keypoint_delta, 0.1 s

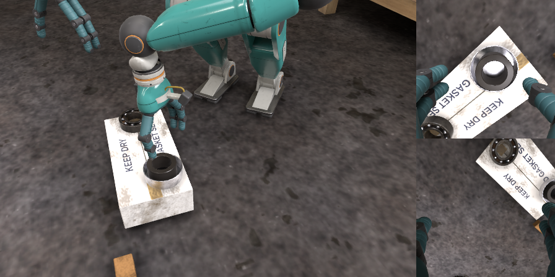R -312 302 695, 0 100 0, 90 0 -44, 126, tips 0 -75 146, 12 74 147, -12 74 147. L -97 478 563, 11 99 -1, -45 4 -89, 89, tips 0 54 146, 12 -52 147, -12 -53 147. Camera 687, 0 65 76, 100 0 0

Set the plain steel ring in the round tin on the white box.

R500500500 L515463510500501498504500506t500501500i500498500m500498500
